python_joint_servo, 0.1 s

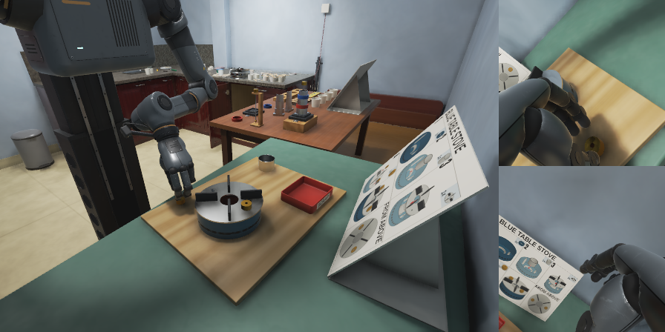R joints 111 35 -66 66 -103 90 -126, 598 69 557, 0 0 -100, 100 0 0, 96, tips 17 -13 122, 29 106 123, 6 107 125, -18 107 121. L joints 8 26 -72 116 -17 -74 62, 353 -40 57, 0 1 -100, -95 32 1, 29, tips 17 -24 123, 26 -70 124, 6 -70 125, -13 -40 66. Torso joints 779. Camera 823 -386 424, -50 73 -47, 83 56 -1
right.servo_j([1.934, 0.616, -1.159, 1.155, -1.791, 1.564, -2.197])
right.gripper.move(0.096)
right.move_thumb(0.017, -0.013, 0.122)
right.move_index(0.029, 0.106, 0.123)
right.move_middle(0.006, 0.107, 0.125)
right.move_ring(-0.018, 0.107, 0.121)
left.servo_j([0.142, 0.461, -1.261, 2.017, -0.291, -1.283, 1.082])
left.gripper.move(0.029)
left.move_thumb(0.017, -0.024, 0.123)
left.move_index(0.026, -0.070, 0.124)
left.move_middle(0.006, -0.070, 0.125)
left.move_ring(-0.013, -0.040, 0.066)
torso.move(0.779)

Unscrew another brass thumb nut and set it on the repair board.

right.servo_j([1.934, 0.615, -1.160, 1.154, -1.792, 1.563, -2.198])
left.servo_j([0.175, 0.468, -1.239, 2.128, -0.234, -1.383, 1.028])
left.gripper.move(0.030)
left.move_thumb(0.017, -0.023, 0.123)
left.move_middle(0.006, -0.071, 0.125)
